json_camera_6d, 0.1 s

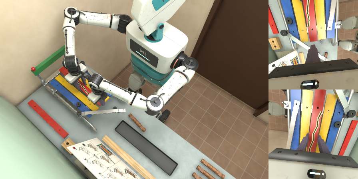R -337 -22 1256, -1 48 88, -64 67 -37, 39. L -190 82 1174, -2 47 88, 64 -67 38, 0. Base. Camera 1255, 2 -47 -88
{"right": {"position": [-0.337, -0.022, 1.256], "rotation": [0.766, 0.570, -0.298, -0.643, 0.670, -0.372], "gripper": 0.039}, "left": {"position": [-0.190, 0.082, 1.174], "rotation": [-0.771, -0.566, 0.290, 0.636, -0.674, 0.375], "gripper": 0.000}, "base": [0.000, 0.000, 0.000]}

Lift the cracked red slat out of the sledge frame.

{"right": {"position": [-0.305, -0.048, 1.241], "rotation": [0.766, 0.556, -0.322, -0.643, 0.669, -0.373], "gripper": 0.020}, "left": {"position": [-0.176, 0.099, 1.138], "rotation": [-0.771, -0.566, 0.290, 0.636, -0.674, 0.375], "gripper": 0.040}, "base": [0.000, 0.000, 0.000]}
